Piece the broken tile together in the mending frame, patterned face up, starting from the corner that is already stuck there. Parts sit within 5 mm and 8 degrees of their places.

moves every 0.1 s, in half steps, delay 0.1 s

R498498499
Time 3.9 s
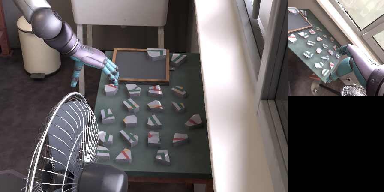C536 R461698540500600500598500522096t515488623i521606624m504606625r487607622l472604602e382594576

B505500500
B519500500
B534500500
B543500500
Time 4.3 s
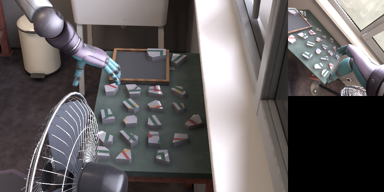C536 R467697541500600500598500522096t515488623i521606624m504606625r487607622l472604602e388594578

B539500500
B525500500
hold
hold
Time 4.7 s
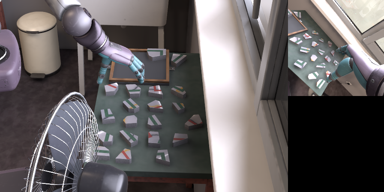C536 R479698544500600500598500522096t515488623i521606624m504606625r487607622l472604602e399594580

hold
R502502501
hold
hold
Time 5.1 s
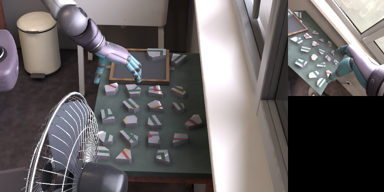C536 R478698544500600500598500522096t515488623i521606624m504606625r487607622l472604602e399594580

hold
hold
hold
Ri499500500m500493500r500499500
Ri497500500m500467494r500480501l501492504
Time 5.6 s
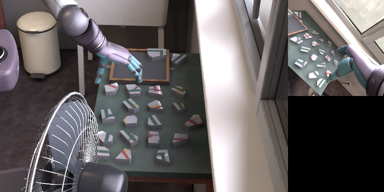C536 R478698544500600500598500522096t515488623i521606624m504604625r487606622l472604602e399594580

Ri495500500m501445473r501448487l503463506
Rm502451457r502438457l507439486
Ri497500500m502474462r502460448l506448460
Rr502488463l504475456
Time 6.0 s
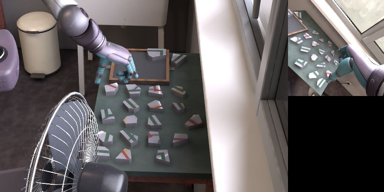C536 R478698544500600500598500522072t515488623i516605624m506544581r490540575l479538578e399594580

Rm500497492r501499488l500497472
Rm500500494r500500498l500500492
R498500499t500505501i500491501m500500496r500500497l500501496
R500510500t500512501i500484501
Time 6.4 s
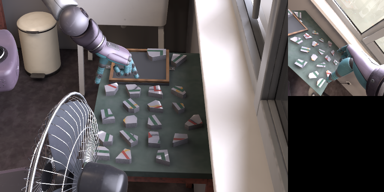C536 R478698544500600500598500522065t515491624i515599625m506543575r490540568l478539561e399594580

R504522499500502500500t500515501i500485501
R518544497500504500500t500513500i500487500
R532564493501508498500t500512500i500494500
R549586490501512496500t500506500i500495500
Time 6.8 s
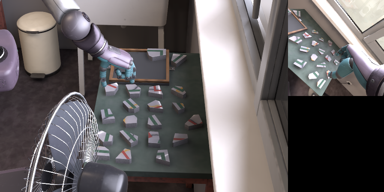C536 R481704543500600500598500520042t515507624i515584625m506543574r490540567l478539560e404596579

R564602491501516496500t500505500i500496500
R574612490499518496500t499500500i500499500
R581618488499520497500t500508500i500492500m500500499r500501499l501500499
R580618488499520497500t500503500i500499500m500501500l501500500
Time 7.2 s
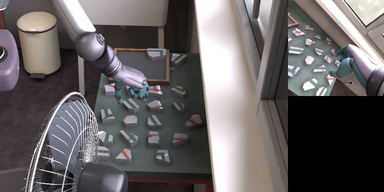C536 R493722542501600500599498510035t515511624i515580625m506543574r490540566l479539559e421605575

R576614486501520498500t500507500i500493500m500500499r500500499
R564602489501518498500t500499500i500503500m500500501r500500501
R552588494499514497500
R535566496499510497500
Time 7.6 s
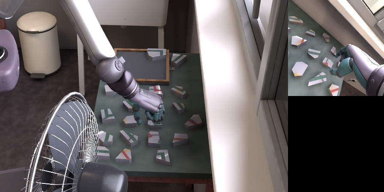C536 R504741540502600501600498500032t515514624i515579625m506544574r490540566l479539560e436619571

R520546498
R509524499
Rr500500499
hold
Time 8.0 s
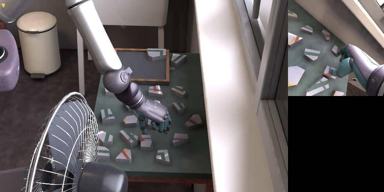C536 R507747540502600500600498498033t515513624i515580625m506544575r490540566l479539560e440624570

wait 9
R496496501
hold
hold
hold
